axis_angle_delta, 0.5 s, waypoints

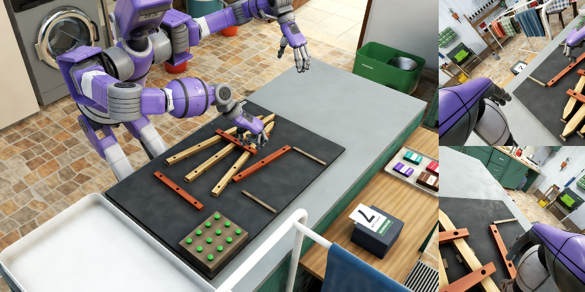R 553 79 85, 1 1 -100, 84 55 1, 32, tips 15 23 124, 24 70 125, 7 70 126, -10 40 66. L 472 387 229, 0 0 -100, -97 25 0, 96, tips 15 12 123, 21 -106 124, 4 -106 125, -13 -107 122. Base. Camera 1214 -783 1007, -52 55 -65, 73 68 0

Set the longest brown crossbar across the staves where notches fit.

right position: 3.4 -1.4 -0.4; rotation: -0.02 0.01 -1.00 26.5; gripper: 3.2; thumb: 0.0 -0.1 0.0; index: 0.0 0.0 0.0; middle: 0.0 0.0 0.0; ring: 0.0 0.0 0.0
left position: 0.0 0.0 0.0
